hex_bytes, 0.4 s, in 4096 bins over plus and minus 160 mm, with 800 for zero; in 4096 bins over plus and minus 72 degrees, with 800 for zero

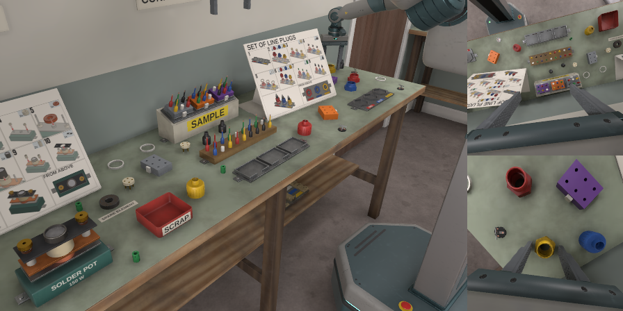R 498 629 1924, 0 100 0, -100 0 -4, 68. L -8 225 1282, 0 100 0, -75 0 -66, 128. Base. Camera 651, 0 52 86, 100 0 0

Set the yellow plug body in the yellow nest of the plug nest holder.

800800800800800800A57800800800800800800000800800800
